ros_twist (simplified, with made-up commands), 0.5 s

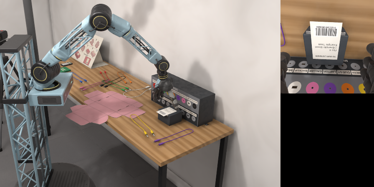R 804 31 144, 16 12 -98, -58 82 0, 152, tips 0 -90 176, 30 88 178, 0 88 178, -30 88 178. Base. Camera 611 -1929 1112, 1 91 -42, 100 -1 0

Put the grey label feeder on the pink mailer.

twist: {linear: {x: 0.040, y: 0.024, z: -0.115}, angular: {x: -0.15, y: 0.21, z: 0.00}}
gripper: {position: 0.142}
thumb: {thumb_x: 0.000, thumb_y: 0.008, thumb_z: 0.001}
index: {index_x: 0.000, index_y: -0.009, index_z: 0.001}
middle: {middle_x: 0.000, middle_y: -0.009, middle_z: 0.001}
ring: {ring_x: 0.000, ring_y: -0.009, ring_z: 0.001}
cmd_vel: {linear: {x: 0.000, y: 0.000}, angular: {z: 0.000}}
